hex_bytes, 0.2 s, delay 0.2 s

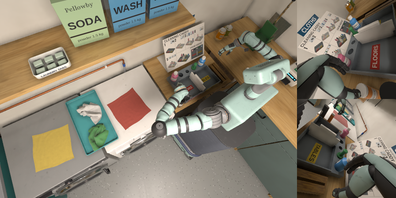R 667 1041 849, 0 100 0, -100 0 -10, 48, tips 12 9 104, 17 69 105, 4 70 106. L 275 1080 529, 0 100 0, -15 0 -99, 48, tips 13 -9 104, 18 -70 105, 4 -69 105. Base. Camera 1234, 4 92 39, 100 -4 0

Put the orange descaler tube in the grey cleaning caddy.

8008008008008008006768008008008008008008008008007FC8028E280A803807690800800800800800800800800800800800800
